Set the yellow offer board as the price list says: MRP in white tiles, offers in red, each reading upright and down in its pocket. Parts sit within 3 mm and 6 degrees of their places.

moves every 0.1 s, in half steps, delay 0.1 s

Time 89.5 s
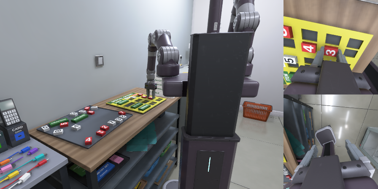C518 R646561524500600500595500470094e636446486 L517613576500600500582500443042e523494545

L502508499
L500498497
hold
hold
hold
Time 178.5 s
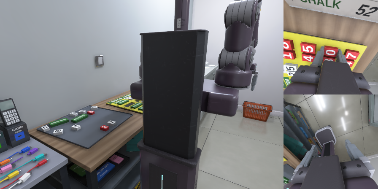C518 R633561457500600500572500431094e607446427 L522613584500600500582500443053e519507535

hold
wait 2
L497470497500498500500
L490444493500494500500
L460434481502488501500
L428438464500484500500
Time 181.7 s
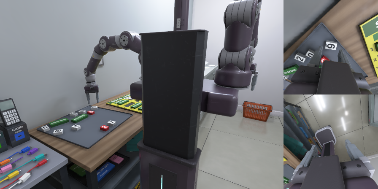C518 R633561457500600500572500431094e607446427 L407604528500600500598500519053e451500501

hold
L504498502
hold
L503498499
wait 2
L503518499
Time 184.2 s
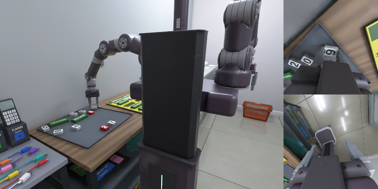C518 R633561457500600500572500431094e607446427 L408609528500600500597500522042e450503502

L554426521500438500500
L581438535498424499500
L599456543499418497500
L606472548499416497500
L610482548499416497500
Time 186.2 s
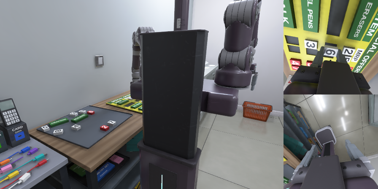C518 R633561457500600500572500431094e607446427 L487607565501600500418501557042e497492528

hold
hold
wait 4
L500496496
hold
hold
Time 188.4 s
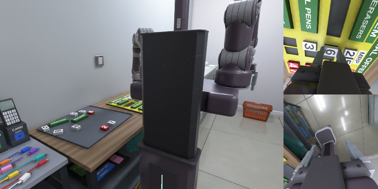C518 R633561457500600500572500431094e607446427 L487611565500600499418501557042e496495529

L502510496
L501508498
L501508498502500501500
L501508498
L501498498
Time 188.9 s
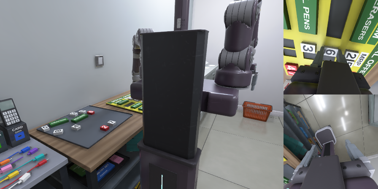C518 R633561457500600500572500431094e607446427 L487613565499600500418499557042e497497529

hold
hold
hold
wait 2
L499498497500500500511
hold
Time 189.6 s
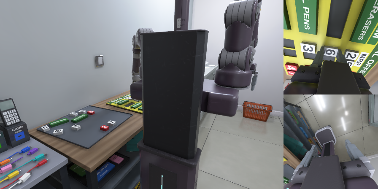C518 R633561457500600500572500431094e607446427 L487613565500600500418500557042e496497529

hold
L501496498
hold
hold
hold
L497472497500498500500
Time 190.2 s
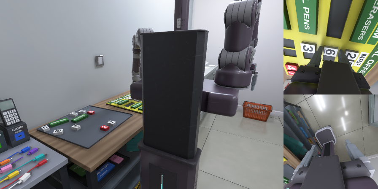C518 R633561457500600500572500431094e607446427 L487613565500600500418500557053e496497529

L491444492
L465434476500496500500
L435436459500492500500
L412448447500490500500
L397462440500490500500
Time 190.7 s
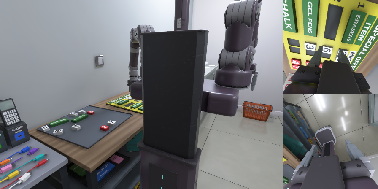C518 R633561457500600500572500431094e607446427 L477599559500600501415500553053e489483521

L393474436500490500500
L393482436497490501500
L391486435497490501500
L391488435499490502500
L391492435499490502500
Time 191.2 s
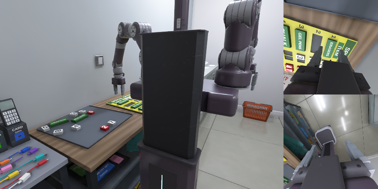C518 R633561457500600500572500431094e607446427 L448593542501600500411501545053e472480509

L389494434499490502500
L389498434499490502500
L391500435499490502500
L391504435499490502500
L391508435499490502500
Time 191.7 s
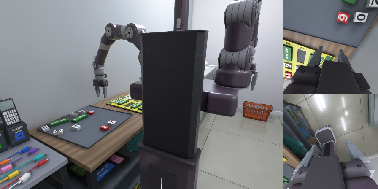C518 R633561457500600500572500431094e607446427 L418593525501600501407501537053e456485497

L393518436499490502500
L397528440499492502500
L422540453498494504500
L450546470498494504500
L476532485
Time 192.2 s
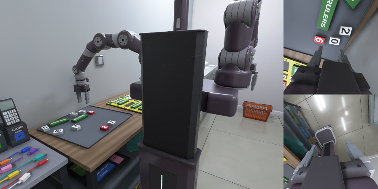C518 R632561457500600500572500431094e607446427 L393600510501600500404501529053e443502489

L493516495
hold
hold
hold
hold
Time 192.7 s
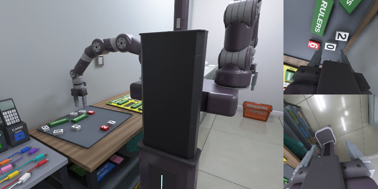C518 R633561457500600500572500431094e607446427 L391604509500600500404500528053e442504489

hold
hold
L504498502
hold
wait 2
L502520501
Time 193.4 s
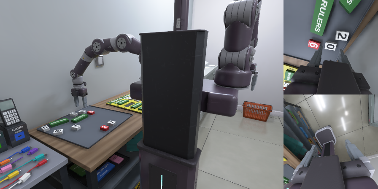C518 R633561457500600500572500431094e607446427 L391604509500600500404500528053e442504489

L504540502
L504542502
L502534501
L502522501
L503510499
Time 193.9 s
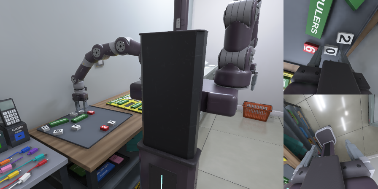C518 R633561457500600500572500431094e607446427 L392614510500600500404500528053e441512490

hold
hold
hold
L502498501500500500478
hold
hold
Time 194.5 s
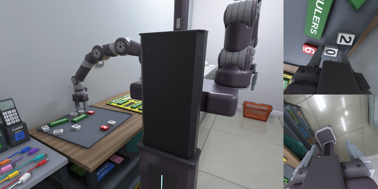C518 R633561457500600500572500431094e607446427 L392614510500600500404500528043e441512490

hold
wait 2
L503472499
L507446503
L530430517500504500500
L557430534501508498500
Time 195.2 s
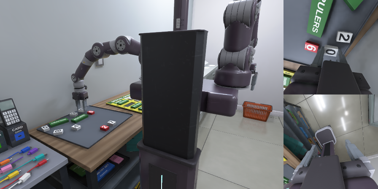C518 R633561457500600500572500431094e607446427 L393607511500600500404500529042e444503491

L583442549501508498500
L599460558501508498500
L604472562499510497500
L606480563499510497500
L608486562501508498500
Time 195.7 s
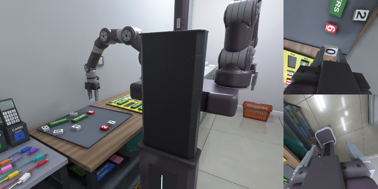C518 R633561457500600500572500431094e607446427 L416595525500600500407500537042e458486500

L608488562501508498500
L607490564501510498500
L607494564501510498500
L608498562501508498500
L607502564501508498500
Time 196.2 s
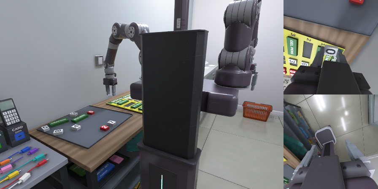C518 R633561457500600500572500431094e607446427 L445593543500600500410500544042e474481511

L607504564501510498500
L608506562501510498500
L606510561501510498500
L606516561501508498500
L605526561501508498500
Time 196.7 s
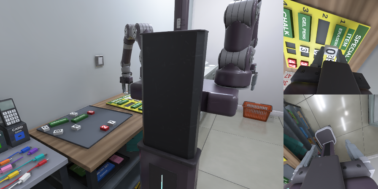C518 R633561457500600500572500431094e607446427 L473595560500600499414500552042e491484522

L597534557503510499500
L575544543503508499500
L550546526
L523532512503502499500
L507514503
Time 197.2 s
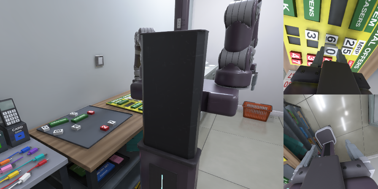C518 R633561457500600500572500431094e607446427 L493606572500600500418500557042e501494530

hold
L502500496
hold
hold
hold
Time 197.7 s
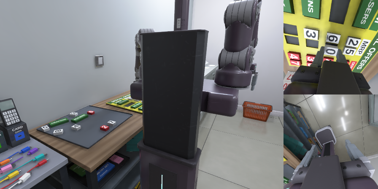C518 R633561457500600500572500431094e607446427 L493607573500600501418500557042e501495530

hold
L499496497
L497496497
hold
hold
hold
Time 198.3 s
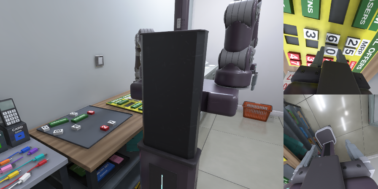C518 R633561457500600500572500431094e607446427 L493607573500600501418500557042e501495530

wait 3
L502500496
L501504498
L501506498
L499508497
L499508497
L501508498
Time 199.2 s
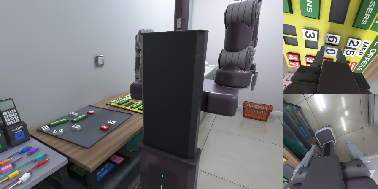C518 R633561457500600500572500431094e607446427 L493609573500600500418500557042e500497531

L501508498
L501508498
L501508498
L500510496
L500510496
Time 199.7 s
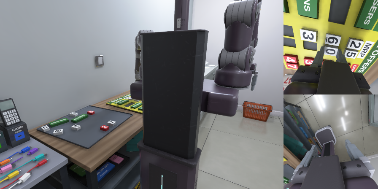C518 R633561457500600500572500431094e607446427 L493612573500600501418500557042e500499532

L500510496
L499498497
hold
hold
hold
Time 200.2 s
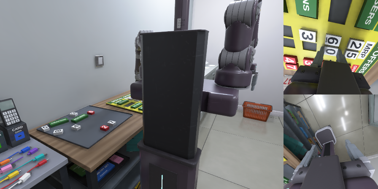C518 R633561457500600500572500431094e607446427 L493613573500600501418500557042e500499532

hold
hold
L500498496500500500511
hold
hold
hold
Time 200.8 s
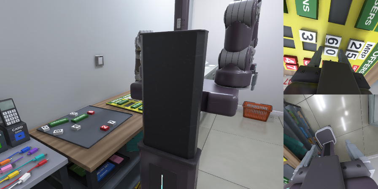C518 R633561457500600500572500431094e607446427 L492613572500600501418500557053e500499531

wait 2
L498472495497498501500
L491446492
L466436477499496502500
L438440456500494500500
L417452444500492500500
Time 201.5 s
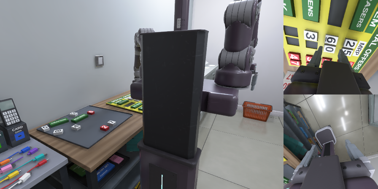C518 R633561457500600500572500431094e607446427 L487602569499600500417500555053e496488526

L405464437500492500500
L402474435498492499500
L400480435497490501500
L398484434499490502500
L399488432499492502500
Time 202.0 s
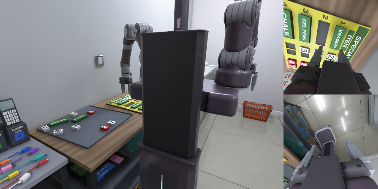C518 R633561457500600500572500431094e607446427 L461594552500600500412500548053e480481515

L399490432499492502500
L399492432499490502500
L399494432499492502500
L399496432497492501500
L398496434499490502500
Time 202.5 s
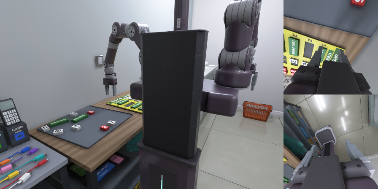C518 R633561457500600500572500431094e607446427 L434592534500600500409500541053e465481504

L399498432499490502500
L399500432499492502500
L398504434499492502500
L398508434499492502500
L398512434499492502500
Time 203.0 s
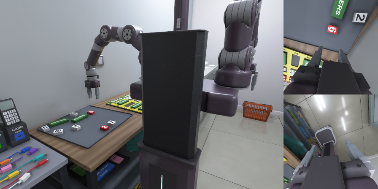C518 R633561457500600500572500431094e607446427 L406593516501600500406501533053e450489492

L400518435499490502500
L406528440499492502500
L429538452501494503500
L454542469501496503500
L479530484
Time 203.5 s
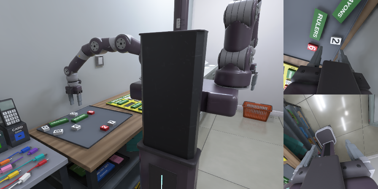C518 R632561457500600500572500431094e607446427 L383600501501600500404501526053e439508484

L493516495
hold
hold
hold
hold
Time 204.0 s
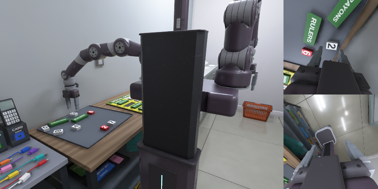C518 R633561457500600500572500431094e607446427 L381604500500600500403500526053e438510484

hold
L504498502
hold
L504498502
hold
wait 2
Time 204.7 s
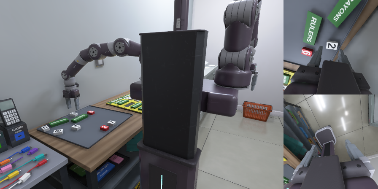C518 R633561457500600500572500431094e607446427 L381604500500600500403500526053e438510484

L498518499500494500500
L494538498500490500500
L497544497500492500500
L499536497
L500522500
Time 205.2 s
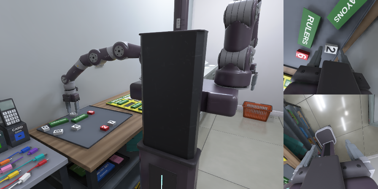C518 R632561457500600500572500431094e607446427 L380613500501600500402501521053e437519484

L502510501
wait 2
L503498499
hold
L503498499500500500478
hold
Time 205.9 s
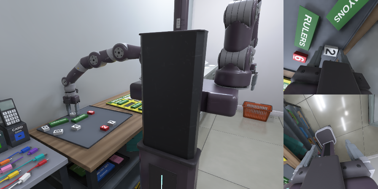C518 R633561457500600500572500431094e607446427 L380614500500600500402500521053e437521484

hold
hold
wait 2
L503470499
L510444502
L537428514499504502500
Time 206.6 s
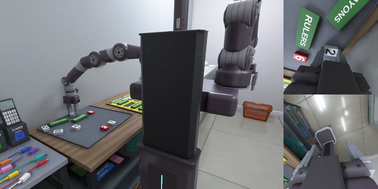C518 R632561457500600500572500431094e607446427 L380610500500600500402500521042e438514484

L570428524500508500500
L597434533501508498500
L610446537499508497500
L618458540499510497500
L619466543499510497500
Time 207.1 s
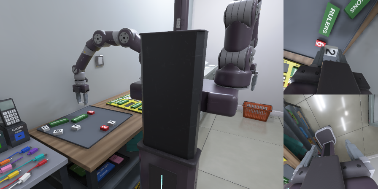C518 R633561457500600500572500431094e607446427 L402594508499600500404499528042e451486490

L621470544499508497500
L621474542501510498500
L621480542501510498500
L623484543499508497500
L623488543499510497500
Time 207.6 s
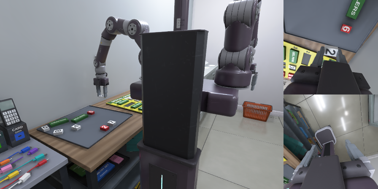C518 R633561457500600500572500431094e607446427 L435588520499600500407499536042e469473497

L623492543501510498500
L623496543501508498500
L623498543501510498500
L623502543502510496500
L623508543502510496500
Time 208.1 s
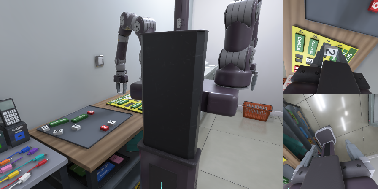C518 R633561457500600500572500431094e607446427 L467586532498600499410499544042e488468505

L621514542501510498500
L621520542501508498500
L620526541501508498500
L619534538501510498500
L614544539502510496500
